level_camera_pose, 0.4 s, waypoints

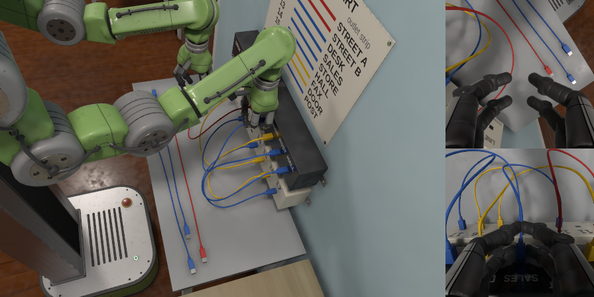R 149 691 533, 0 100 0, -28 0 96, 0, tips 19 -2 146, 18 7 146, -18 12 146, -18 -11 146. L -18 737 687, -4 100 -1, -90 -3 44, 21, tips 19 18 146, 18 -18 146, -18 -18 147, -18 19 147. Base. Camera 925, 8 84 54, 100 -10 0
R537673383500600500472500596000t500500500i500500500m500500500r500500500 L496684422496600499410497544021t500500500i500500500m500500500r500500500 B500500500

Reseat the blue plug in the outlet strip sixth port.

R539673384500600500472500596000t500531478i500457466m500456469r500543469 Lm500499500
